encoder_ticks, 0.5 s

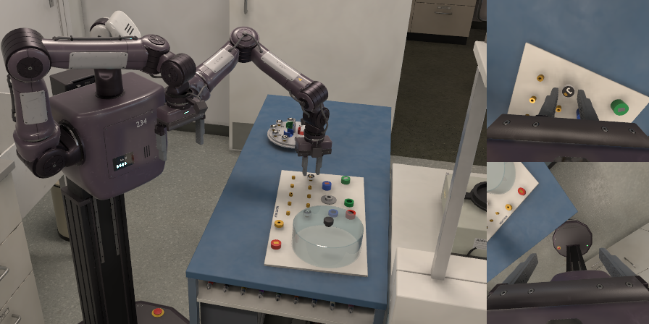R joints 166 10 -110 107 -52 70 -161, 305 37 1217, 0 0 -100, 0 -100 0, 110. L joints 18 113 -39 101 -66 18 58, 319 570 924, 0 0 -100, 57 82 0, 34. Torso joints 705. Base. Camera 1333 -785 1952, -60 61 -51, 71 71 1
3941,2157,794,3265,1451,2839,212,110,2247,3334,1602,3197,1296,2248,2713,34,705,0,0,2048

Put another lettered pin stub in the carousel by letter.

3941,2157,794,3266,1451,2839,212,110,2238,3314,1590,3190,1313,2229,2713,34,705,0,0,2048
